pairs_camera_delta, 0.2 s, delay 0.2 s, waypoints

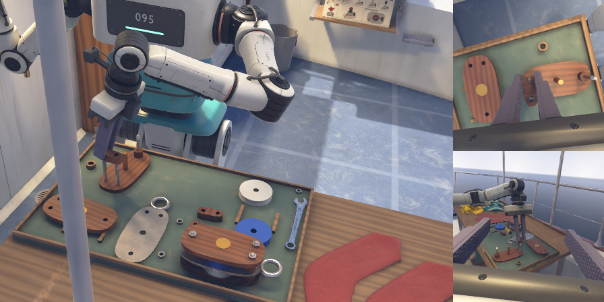R -493 -358 1198, 61 55 -57, -79 36 -49, 128. L -265 -5 1110, -35 69 63, 38 -51 77, 21. Base. Camera 770, 8 -81 -58

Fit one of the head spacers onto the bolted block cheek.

R: position x=+0 y=+0 z=+1 | L: position x=-2 y=+16 z=+13 rotation rx=+0.0 ry=-0.5 rz=-0.4 grip=-8 | base forward=+0 left=+0 turn_left=+0.0
